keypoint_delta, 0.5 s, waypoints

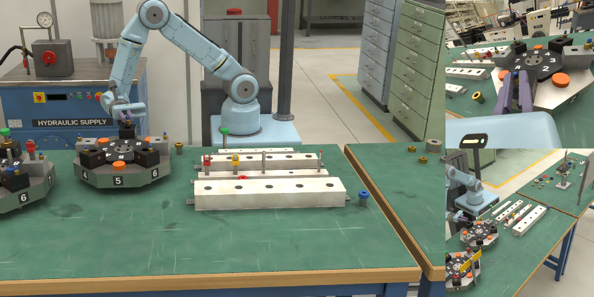R -303 531 1446, 36 -1 -93, -93 -1 -36, 11. Base. Camera 655, 0 40 92, 100 0 0

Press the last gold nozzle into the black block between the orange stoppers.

R500510500490501496510501504 B500500500
